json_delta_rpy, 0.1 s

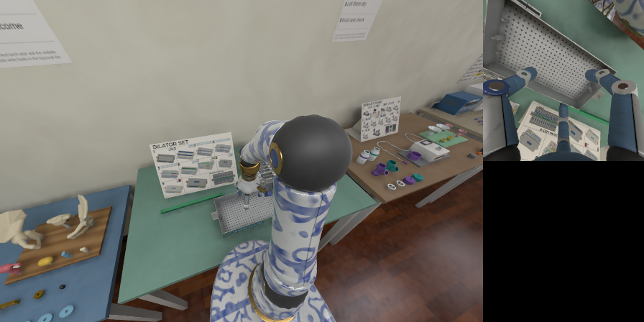R 375 -39 162, -1 -1 -100, 0 100 -1, 83, tips 0 -55 147, 41 23 147, -41 24 147. Base. Camera 17 123 768, 67 -25 -70, -34 -94 0

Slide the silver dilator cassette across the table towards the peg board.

{"arm": {"position": {"x": 5.3, "y": 24.1, "z": -8.4}, "grip": 0.50, "thumb": {"thumb_x": 0.0, "thumb_y": 2.5, "thumb_z": 0.0}, "index": {"index_x": 2.0, "index_y": 0.2, "index_z": 0.0}, "middle": {"middle_x": -2.0, "middle_y": 0.4, "middle_z": 0.0}}}
